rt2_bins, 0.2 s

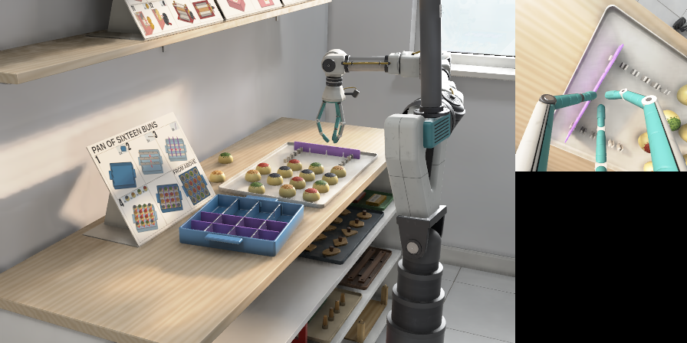R 570 -551 72, 0 1 -100, -13 99 1, 18, tips 0 -16 199, 13 7 200, -14 8 200. Base. Camera -609 1709 821, 53 -79 -33, -83 -55 0

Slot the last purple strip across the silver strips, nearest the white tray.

0 128 127 128 128 128 128 228 128 128 128 128 128 128 128 128 128 128 128 128
